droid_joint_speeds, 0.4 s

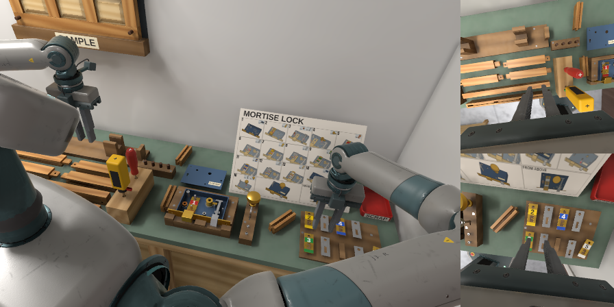R joints 105 51 -118 102 97 -72 31, 598 -341 87, -1 0 -100, 27 -96 -1, 35. L joints 129 73 -116 129 -74 92 70, 425 384 232, -1 0 -100, 28 -96 0, 24. Torso joints 689. Base. Camera -41 -332 805, 69 34 -64, 47 -88 5

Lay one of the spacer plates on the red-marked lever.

[-0.12, 0.01, -0.04, -0.06, -0.08, 0.12, -0.05, 0.73, 0.00, 0.00, 0.00, 0.01, -0.01, 0.00, 0.00, 0.81, 0.003, 0.000, 0.000, 0.000]
